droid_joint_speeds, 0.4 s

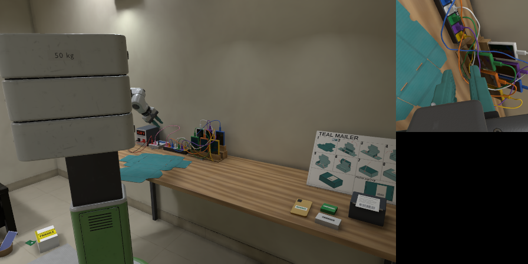R joints -15 99 88 131 -59 -62 -151, 613 -362 260, 33 -61 -72, 26 -67 69, 22. Torso joints 400. Base. Camera -1078 -88 626, 92 -30 -25, -31 -95 -3

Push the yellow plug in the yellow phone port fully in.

[0.59, 0.23, 0.07, -0.16, -0.06, -0.16, 0.27, 0.77, -0.005, 0.000, 0.000, 0.000]
